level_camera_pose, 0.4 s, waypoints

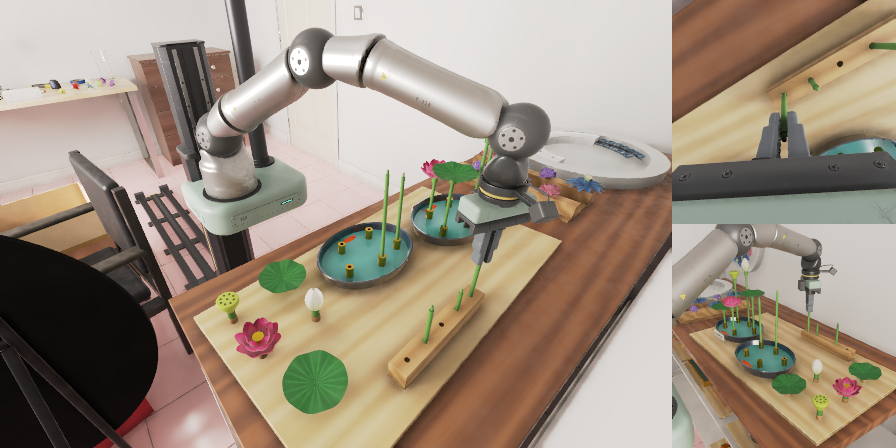R 249 383 451, 0 100 0, -95 0 -30, 7. Camera 532, -1 56 83, 100 3 0
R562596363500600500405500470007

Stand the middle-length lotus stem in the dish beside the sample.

R562590363500600500405501469000
